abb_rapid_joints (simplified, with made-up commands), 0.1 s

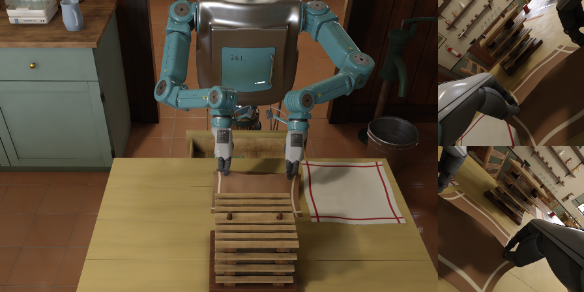R joints 64 10 -43 83 16 -90 44, 643 -91 870, 0 0 -100, 100 -7 0, 0, tips 16 40 123, 18 54 124, 6 45 63. L joints 88 24 -81 80 47 -69 56, 658 102 870, 0 0 -100, -100 6 0, 0, tips 15 -38 125, 16 -52 126, 6 -45 63. Torso joints 229. Base. Camera 1661 -116 1779, -78 0 -62, 0 100 0
T_ROB_R: MoveAbsJ [64.5,9.6,-43.2,82.7,16.2,-90.1,43.9], v10, fine, tool0;
T_ROB_R: g_MoveTo 0.0;
T_ROB_R: Set_thumb [16.2,40.3,123.3];
T_ROB_R: Set_index [18.2,54.0,124.1];
T_ROB_R: Set_middle [6.3,45.3,62.6];
T_ROB_L: MoveAbsJ [88.0,23.7,-80.8,79.6,47.4,-69.0,56.3], v10, fine, tool0;
T_ROB_L: g_MoveTo 0.0;
T_ROB_L: Set_thumb [14.6,-38.1,125.2];
T_ROB_L: Set_index [16.5,-51.8,125.7];
T_ROB_L: Set_middle [6.4,-44.8,62.8];
Set_torso [228.7];
Set_base [0.0,0.0,0.0];

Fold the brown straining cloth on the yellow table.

T_ROB_R: MoveAbsJ [66.2,9.7,-42.4,82.4,17.6,-90.9,42.1], v100, fine, tool0;
T_ROB_R: Set_thumb [17.3,55.4,117.2];
T_ROB_R: Set_index [19.0,40.7,118.5];
T_ROB_R: Set_middle [6.3,44.6,62.7];
T_ROB_L: MoveAbsJ [89.4,23.3,-79.9,79.7,48.4,-71.0,56.3], v100, fine, tool0;
T_ROB_L: g_MoveTo 0.1;
T_ROB_L: Set_thumb [17.1,-59.1,116.9];
T_ROB_L: Set_index [20.1,-31.3,116.6];
T_ROB_L: Set_middle [6.4,-44.8,62.7];
